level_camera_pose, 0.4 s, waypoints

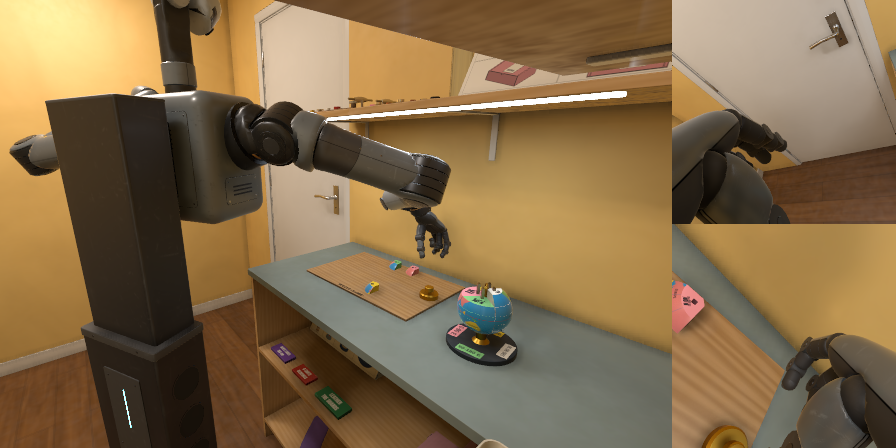R 292 360 995, -5 93 -36, 84 23 50, 32, tips 17 13 124, 27 79 109, 6 44 74, -14 68 121. L -568 58 1254, 1 100 -1, -41 0 -91, 96, tips 17 13 122, 29 -106 123, 6 -107 125, -18 -107 121. Base. Camera 495, 0 25 97, 100 1 0
R573590499495593464584523550032t500500500i500500500m500500500r500500500 L358514563501600499459500409096t500500500i500500500m500500500r500500500 B500500500

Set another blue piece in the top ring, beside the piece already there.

R568598520516594471537522590032 L358514564
